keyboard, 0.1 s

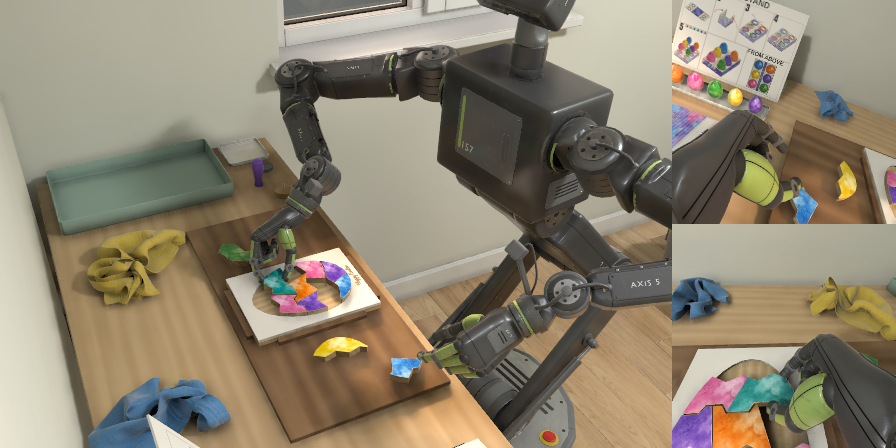R -122 911 1102, 5 83 -56, -100 0 -8, 19, tips 15 23 124, 15 69 125, 7 45 63, -10 42 56, -22 41 51. L 156 821 822, -66 61 43, 54 -1 84, 20, tips 15 -22 124, 15 -72 125, 6 -43 74, -10 -40 66, -22 -39 59. Base. Camera 953, 0 58 81, 100 0 0

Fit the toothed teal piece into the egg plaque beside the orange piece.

R> x15
